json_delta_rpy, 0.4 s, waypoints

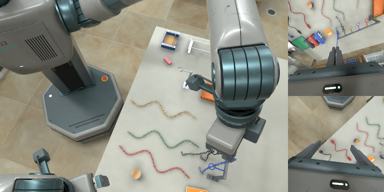R 640 64 177, 0 0 -100, 0 100 0, 128. L 691 445 324, 36 13 -92, -53 85 -9, 5. Camera 678 240 797, -38 13 -92, 35 94 -1

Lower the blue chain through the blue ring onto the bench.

{"right": {"position": {"x": -0.1, "y": -0.2, "z": 0.2}, "rotation": {"roll": 0.1, "pitch": -0.1, "yaw": 0.0}}, "left": {"position": {"x": -79.6, "y": -97.7, "z": -94.5}, "rotation": {"roll": -3.1, "pitch": 9.0, "yaw": -1.0}, "grip": 0.00}}
